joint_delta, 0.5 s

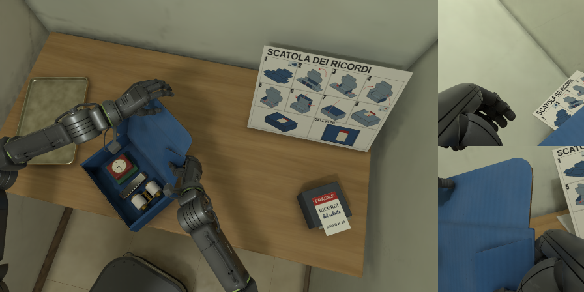R joints 80 37 -67 101 63 -51 93, 598 -3 951, 6 82 -57, 99 -10 -4, 1, tips 16 26 104, 18 42 106, 4 36 104, -10 41 100, -23 39 92. L joints 99 36 -78 84 57 -31 40, 694 68 1080, 60 -40 -69, -62 31 -72, 51, tips 12 -10 104, 17 -73 105, 3 -73 105, -10 -73 103, -23 -75 92. Torso joints 531. Base. Camera 446 -238 1769, 29 17 -94, 48 -88 -1

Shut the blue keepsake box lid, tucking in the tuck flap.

R505501503501506497496499t493531484i497477487m501489492r500501500l500500500 L520510507513523480490505t499504501i500500500m500499500r500500500l500501500 B500500500
